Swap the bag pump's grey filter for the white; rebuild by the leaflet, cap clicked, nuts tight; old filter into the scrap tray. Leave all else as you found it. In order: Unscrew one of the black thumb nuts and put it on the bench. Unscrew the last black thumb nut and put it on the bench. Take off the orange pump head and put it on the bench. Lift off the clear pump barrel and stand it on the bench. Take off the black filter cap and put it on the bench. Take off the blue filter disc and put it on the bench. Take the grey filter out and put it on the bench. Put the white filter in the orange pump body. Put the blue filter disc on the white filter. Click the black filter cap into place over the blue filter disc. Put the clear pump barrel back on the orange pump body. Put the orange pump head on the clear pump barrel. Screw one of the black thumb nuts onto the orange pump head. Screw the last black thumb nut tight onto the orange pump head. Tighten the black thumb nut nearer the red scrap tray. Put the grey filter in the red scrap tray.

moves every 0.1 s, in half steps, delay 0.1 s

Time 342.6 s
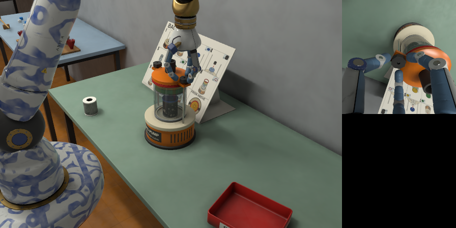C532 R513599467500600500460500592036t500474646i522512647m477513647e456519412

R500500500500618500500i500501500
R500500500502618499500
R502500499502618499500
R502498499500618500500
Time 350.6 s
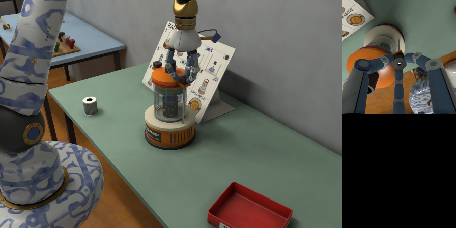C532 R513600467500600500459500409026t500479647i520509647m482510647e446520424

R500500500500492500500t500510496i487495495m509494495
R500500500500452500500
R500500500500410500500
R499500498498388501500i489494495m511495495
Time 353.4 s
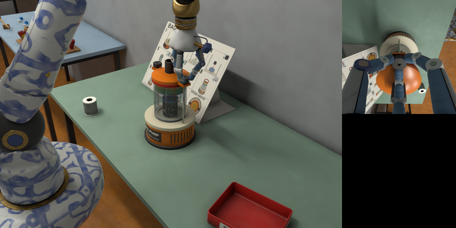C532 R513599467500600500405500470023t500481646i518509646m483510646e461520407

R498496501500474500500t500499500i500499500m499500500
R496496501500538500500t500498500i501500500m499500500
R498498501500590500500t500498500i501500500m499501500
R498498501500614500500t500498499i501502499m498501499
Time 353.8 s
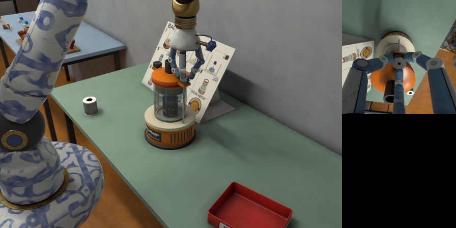C532 R513599467500600500401500487028t500478647i521508647m482511646e460520408

R500498500502618499500t500496500i502503499m496502500
R500500500502618499500m497501500
R500500500500618500500t500498500i502501500
R502500499500618500500i500501500m499501500
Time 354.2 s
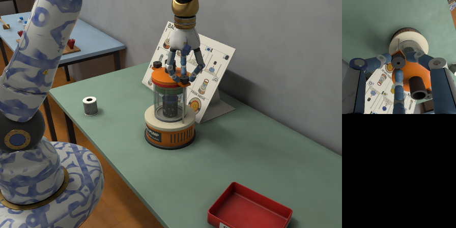C532 R513599467500600500426500567034t500474647i523511646m479512646e457519410

R502500499500618500500i500501500
R499498498500618500500i500502500
R500498500500618500500
R500500500502618499500
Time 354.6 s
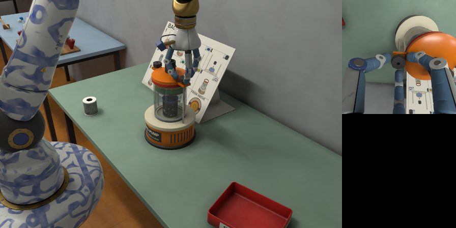C532 R513599467500600499502501600035t500474647i523512646m478513646e455519413

R500500500502618499500
R500500500500618500500
R501500502500618500500i500502501m499500501
R500500500502618499500i500501501
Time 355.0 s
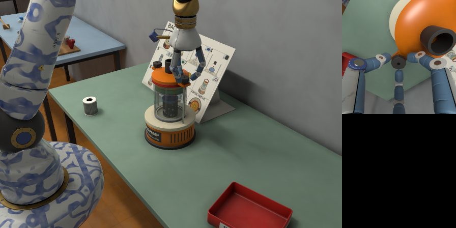C532 R513599467500600500577501563036t500474647i523513646m478513646e453519415

R499498498502618499500
R499500498500616500500
R500500500500618500500
R500500500502618499500
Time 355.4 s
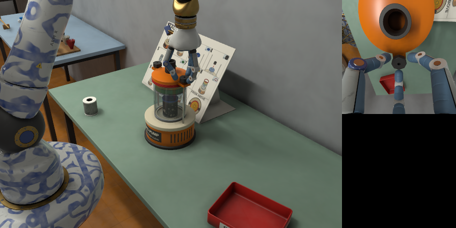C532 R513599467500600500599500483036t500474646i523513647m477513647e451519418

R500498500502618499500
R500498500500618500500
R500500500500618500500
R500500500501618497500
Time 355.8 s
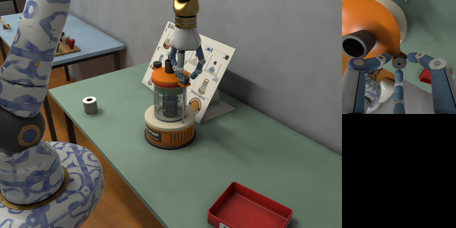C532 R513599467499600500551500414036t500474646i523513647m477513647e449519420

R499500498501616497500t500503500i497498500m503498500
R499502498500616500500t500505500i495497500m505497500
R500504500500610500500m505497500
R502502499500570500500t500505500i495497499m505497499
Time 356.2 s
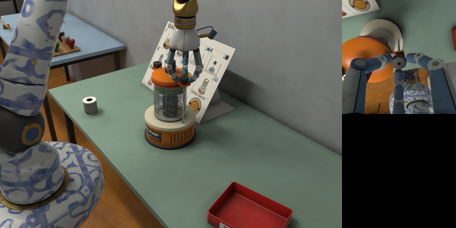C532 R513599467500600500470500405028t500478647i519511647m481511647e447520423

R500502500500526500500t500505500i497498500m505497500
R500500500500504500500t500501500i498499499m502499499
Rt500504498i493497497m507496497
R500502500500492500500t500508496i487494494m512493494
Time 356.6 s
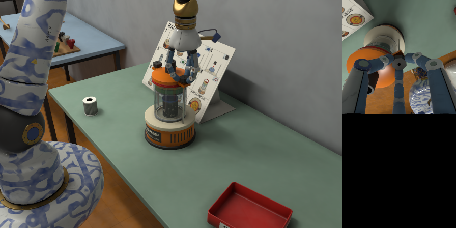C532 R513599467500600500459500409026t500480647i519510647m482510647e447520423

R500502500500452500500t500511495i484493492m515491492
R500500500500410500500
R500500500500386500500i486493493
R500500500498382501500
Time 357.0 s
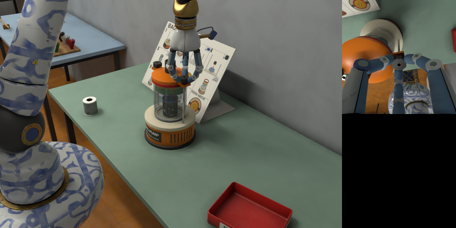C532 R513600467500600500512500401023t500481646i517510646m482509647e448519421

R500500500498384501500
R500500500500384500500
R500500500500384500500
R500500500500382500500
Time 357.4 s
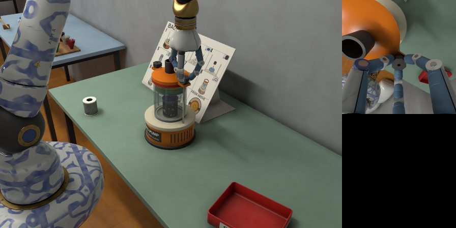C532 R513600467500600500583500444023t500481646i517510646m482509647e450519419

R500500500498382501500
R500500500498382501500i488492494m516494492
R500500500499382503500
R500500500501384502500
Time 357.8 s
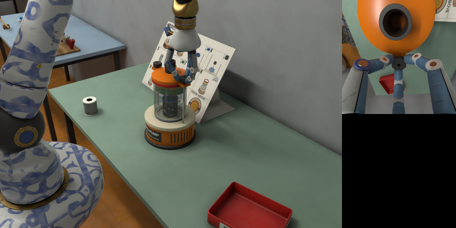C532 R513599467500600500596500526023t500481646i517509646m482509647e452519416

R500500500500384500500
R500500500500382500500
R501500502498384501500
R501500502500384500500
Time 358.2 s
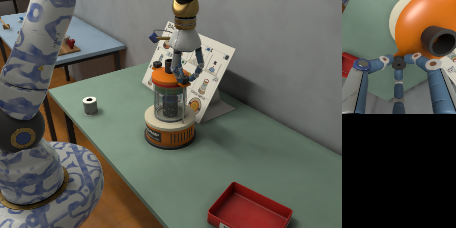C532 R513599467500600500544500590023t500481646i517509646m483509647e454519414

R501500502500382500500
R501500502500382500500
R501500502498382501500i487494494
R501500502500382500500
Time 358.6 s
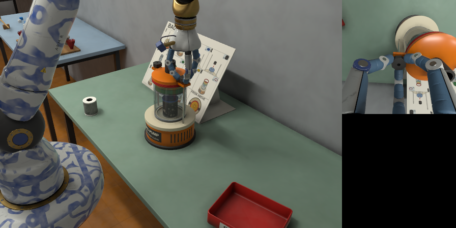C532 R513599467500600500461500592023t500480646i517509646m483509646e457519411

R501500502500384500500
R499500503500382500500
R499500503500384500500
R499500503500384500500
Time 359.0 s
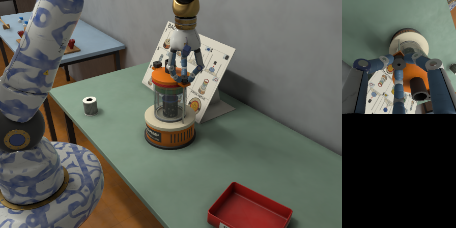C532 R513599467500600500405500531023t500480646i518509646m483509646e459520409

R499498503500382500500
R499496503500390500500e506502493
R499496503500430500500t500510495i485495494m514492493
R499498503500474500500
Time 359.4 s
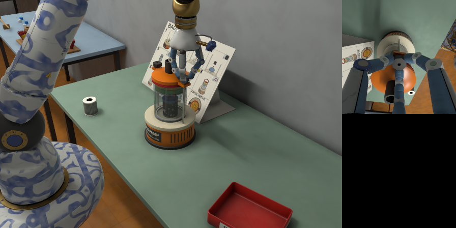C532 R513599467500600500408500461023t500481646i518509647m484510646e461520407

hold
hold
R498484501
R498468501
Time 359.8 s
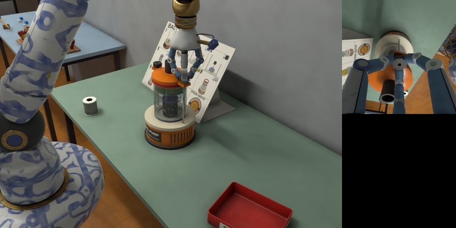C532 R513598467500600500409500459023t500481646i518509647m483510646e460520407

R502454499502506499500
R509454495500514500500
R521482483500534500500
R534516472500558500500
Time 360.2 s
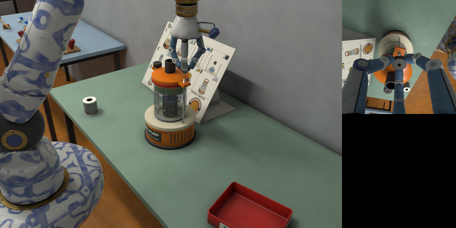C532 R515590466501600500405501470023t500481646i517510647m483510647e459520407

R548542458501582502500
R559554448500600500500
R566560443500608500500
R564562444500610500500
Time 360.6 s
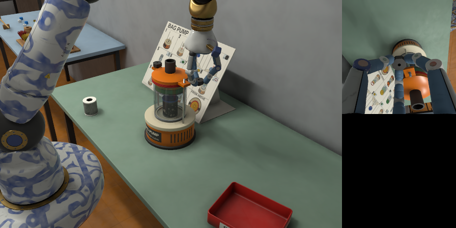C532 R527601456500600500407499537023t500481646i517510647m483510647e465523407

R566562443499610498500
R566560443499610498500
R566560443499610498500t500509496i485495493m514491492
R564562444499610498500
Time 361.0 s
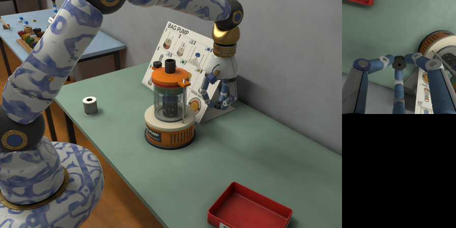C532 R541614444499600500462500592023t500481646i517510647m483510647e473529408

R565562446499612498500
R565562446499610498500
R565570446499610498500
R561580447499604498500i487493494m516493492
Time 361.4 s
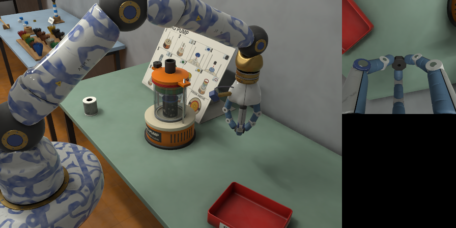C532 R555628433499600500541501591023t500481646i516511646m481509647e483539410

R551596455500588496500
R540608465500570496500
R524604478499542498500
R511588489499520498500
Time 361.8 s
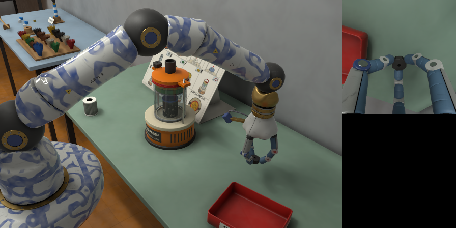C532 R564649425499600500581501559023t500481646i517510646m482510647e492553411

R501562497
R500536500t500507497i490495495m512494494
R500516500t500502499i497498498m504498498
Rt500499500i501500500m499500500
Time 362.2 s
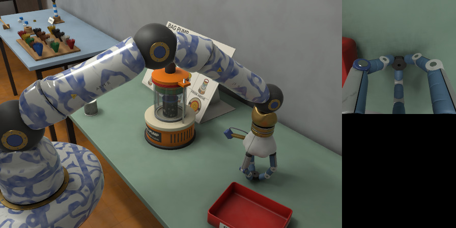C532 R564658425500600500583500556024t500481646i517510646m482510647e494557412

Rt500499500i501501500m499501500
Rt500498500i501501500m499501500
Rt500498500i502501500m498501500
Rt500495500i505503500m496503500
hold
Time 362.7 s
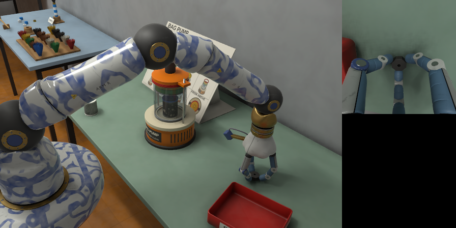C532 R564659425500600500583500556031t500477646i520512646m479511647e494557412

Rt500496501
R500496500m499501500
R500482500
R500460500i500499500m501500500
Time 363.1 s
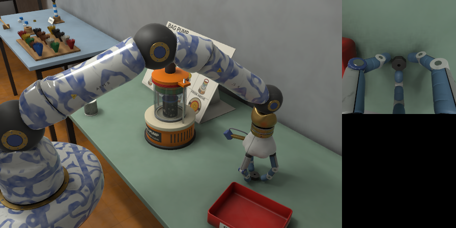C532 R564657425500600500583500556038t500473647i523514646m476513647e494556412

R499426503500502500500t500501500i499499500
R496398506500504500500
R491380510500508500500
R486374514501512502500
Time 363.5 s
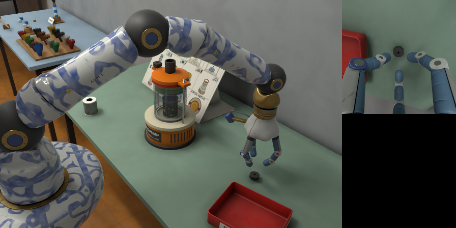C532 R563638426501600500584500554036t500474647i522513646m477513647e489547411

R482372520501516502500
R476374526501522502500
R467378536500530500500
R456384547500536500500
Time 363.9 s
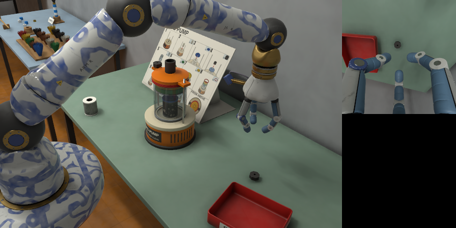C532 R558611431501600500592499540036t500474647i522513646m477513647e480536412

R446396555501546502500
R437408565501554502500
R426424577501562502500
R417440585501568502500
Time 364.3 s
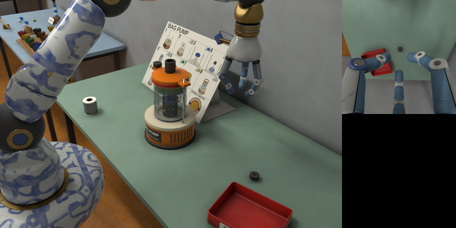C532 R545592444501600500600499503036t500474647i522513646m477513647e468528416

R412460589501574502500
R411476592500576500500
R409488594500576500500
R407494593503578501500
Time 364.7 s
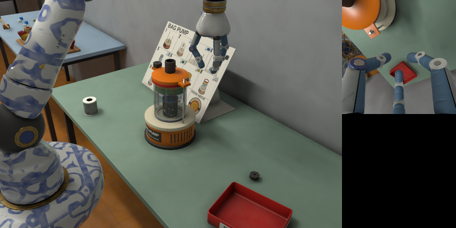C532 R526586463501600500587499451036t500474647i522513646m477513647e455523422

R407498593503578501500
R407498593503578501500
R408498595502578499500
R411498592502576499500
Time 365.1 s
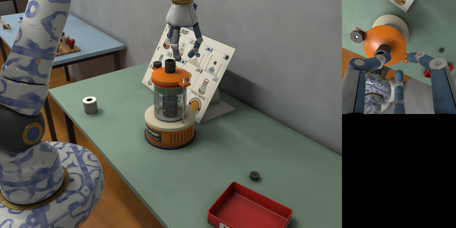C532 R506585482501600500547500412036t500474647i522513646m477513647e445522428

R420500582501568502500
R436506563501554502500
R461516538501534502500
R483522517502516499500
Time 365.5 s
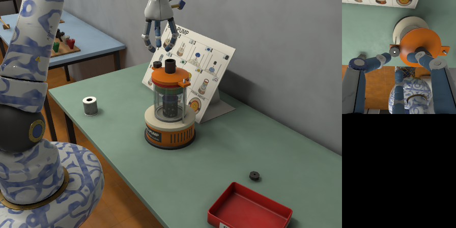C532 R492587495500600499510499400036t500474647i522513646m477513647e440523434

hold
R500504500
hold
hold
R499508498
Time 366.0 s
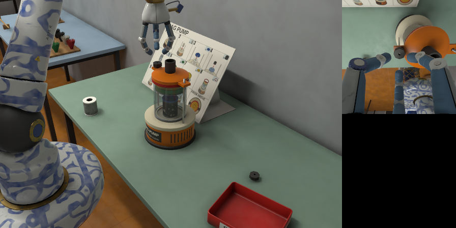C532 R492589496501600500508500400036t500474647i522513646m477513647e439523434

R499520498
R499538498
R499548496
R499542496
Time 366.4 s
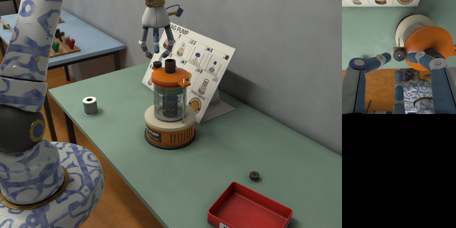C532 R491595496500600500508500400036t500474647i522513646m477513647e439523434

R499528498t500503500i498499500m503498500
R500514500t500505500i496498500m505497500
R500506500t500505500
Rt500505500i496498500m505497500
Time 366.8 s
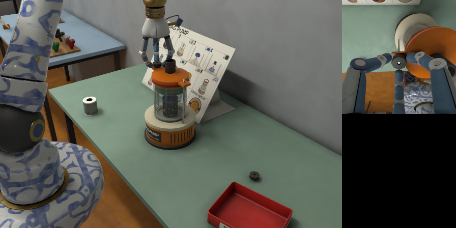C532 R491600496500600500508500400030t500478647i520511646m480512647e439524435

Rt500501500i496498501m505497500
Rt500501499i500500501m501499499
Rt500505498i495497498m506496497
R500502500500492500500t500510496i490495495m511494494
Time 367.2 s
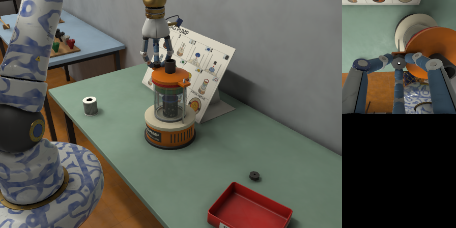C532 R491600496501600500508500400026t500479647i518510647m482510647e439524435

R500502500498450501500t500513495i487493493m514492493e503500501
R500500500498406501500i487492493
R500500500498384501500t500511495m514493493
R500500500499378503500i488491493
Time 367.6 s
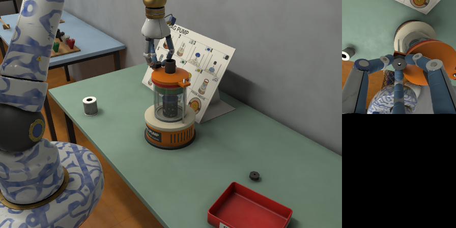C532 R491600496500600500560500420023t500481646i517511646m483510646e441523434

R500500500499378503500
R500500500500378500500
R498500501500378500500
R498500501498378501500
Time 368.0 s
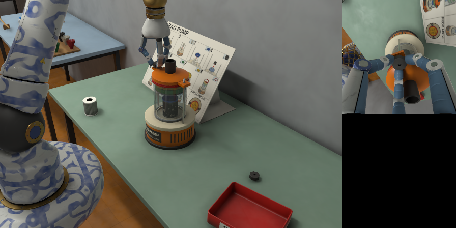C532 R491600495500600500600500497023t500481646i517511646m483509646e444523431

R499500503498378501500
R498500501499378503500i489490493m515494493
R498500501501378502500
R498500501500378500500
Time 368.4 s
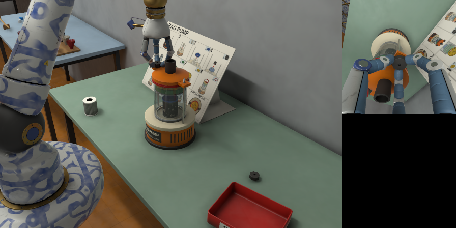C532 R492600495500600500566500575023t500481646i517511646m483510647e448523429

R496500501500376500500
R496500501498378501500
R496500501498378501500
R496500501498378501500
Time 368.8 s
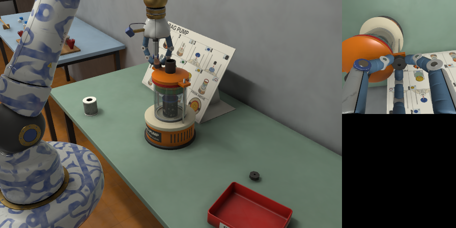C532 R492600496500600500483500599023t500481646i517511645m482510647e451523427

R496500501498378501500
R496502501498378501500t500510496i490490495
R496500500501378502500
R496500500501378502500e512502491
